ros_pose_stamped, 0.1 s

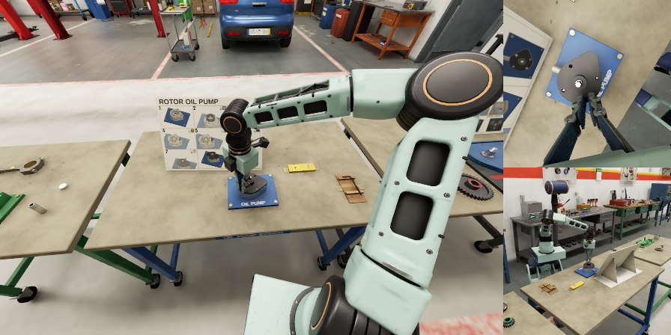R 362 260 83, 1 -1 -100, -54 -84 0, 9. Base. Head 12 48. Camera -3 151 602, 66 14 -74, 21 -98 0
pose: {position: {x: 0.3623, y: 0.2598, z: 0.0833}, orientation: {x: 0.959, y: -0.284, z: 0.007, w: 0.002}}
gripper: {position: 0.0086}
base: {forward: 0.0000, left: 0.0000, turn_left: 0.000}
head: {pan: 0.208, tilt: 0.837}

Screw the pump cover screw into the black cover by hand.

pose: {position: {x: 0.3615, y: 0.2599, z: 0.0834}, orientation: {x: 0.854, y: -0.519, z: 0.005, w: 0.002}}
gripper: {position: 0.0000}
base: {forward: -0.0001, left: 0.0003, turn_left: 0.000}
head: {pan: 0.206, tilt: 0.836}
